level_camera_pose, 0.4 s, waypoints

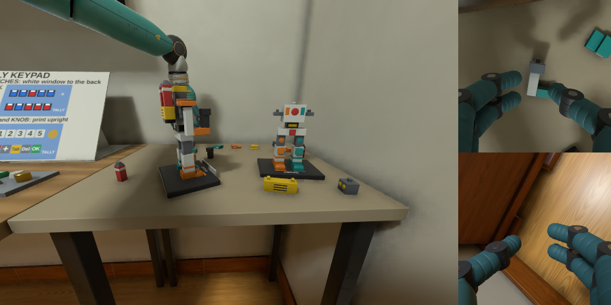R 171 663 -373, -17 78 -60, -57 42 71, 25, tips 0 -22 145, 12 21 147, -12 21 147. L -144 82 537, 5 98 17, 99 -2 -16, 26, tips 0 22 145, 12 -21 147, -12 -21 146. Base. Head 16 17. Camera 938, 0 29 96, 100 0 0
R543666157483578440443542571025t500500500i500500500m500500500 L464521384505598517599498484026t500500500i500500500m500500500 B500500500 E500500

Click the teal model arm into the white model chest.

R543666157483578440443542571026t500501500 L464529384505598517599498484026m500500499
